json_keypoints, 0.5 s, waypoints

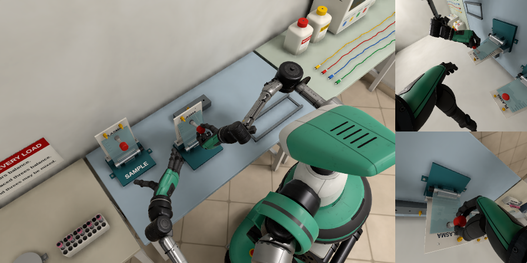R 503 59 191, 95 -19 -26, -12 52 -84, 21, tips 15 30 124, 24 65 125, 5 67 125, -10 41 58, -21 40 53. L 469 327 327, 95 -18 -25, 19 98 1, 96, tips 15 27 114, 21 -121 115, 4 -122 115, -13 -122 112, -28 -117 92. Base. Camera 79 531 1201, 36 -38 -85, -76 -65 -3
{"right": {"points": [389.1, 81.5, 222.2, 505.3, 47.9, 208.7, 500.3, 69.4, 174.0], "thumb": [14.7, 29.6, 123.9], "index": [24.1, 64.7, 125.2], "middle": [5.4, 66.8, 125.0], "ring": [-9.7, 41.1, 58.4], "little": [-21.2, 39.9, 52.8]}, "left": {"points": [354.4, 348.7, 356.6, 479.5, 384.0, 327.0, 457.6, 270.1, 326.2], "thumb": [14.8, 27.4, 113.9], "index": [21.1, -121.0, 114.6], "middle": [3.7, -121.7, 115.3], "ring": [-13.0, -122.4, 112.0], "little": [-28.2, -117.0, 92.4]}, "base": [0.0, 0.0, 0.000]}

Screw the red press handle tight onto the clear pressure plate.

{"right": {"points": [387.9, 80.5, 219.6, 499.5, 45.7, 189.3, 504.2, 71.5, 188.4], "thumb": [17.7, 50.4, 116.8], "index": [22.3, 55.4, 122.3], "middle": [5.7, 56.2, 121.4], "ring": [-10.2, 42.7, 55.9], "little": [-21.2, 40.9, 51.7]}, "left": {"points": [354.3, 348.6, 356.7, 479.3, 384.0, 327.1, 457.6, 270.1, 326.3], "thumb": [14.9, 27.9, 113.4], "index": [21.1, -120.9, 114.6], "middle": [3.6, -121.7, 115.3], "ring": [-13.0, -122.6, 111.9], "little": [-28.6, -118.5, 91.5]}, "base": [-0.2, 0.0, 0.000]}
